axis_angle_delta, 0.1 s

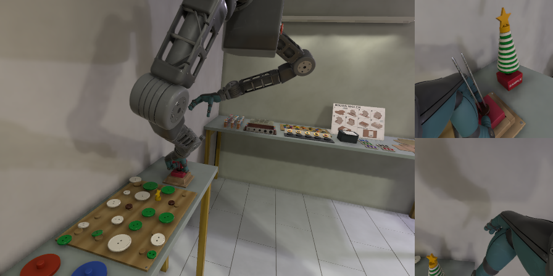R 259 -304 266, 31 52 -79, 95 -20 24, 96, tips 15 -12 123, 21 106 124, 4 106 125, -13 107 122. L 251 -27 38, -11 -28 -95, -95 30 2, 19, tips 17 -23 106, 17 -71 107, 6 -44 71, -10 -41 62. Base. Camera -83 799 479, 24 -92 -30, -96 -27 7

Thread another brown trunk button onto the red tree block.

right position: 0.0 0.0 0.0
left position: 0.0 1.9 1.2; rotation: 0.00 0.00 1.00 1.0; gripper: 1.9; thumb: 0.0 0.0 0.0; index: 0.0 0.0 0.0; middle: 0.0 0.0 0.3; ring: 0.0 0.0 0.4
base: 0.0 0.0 0.0
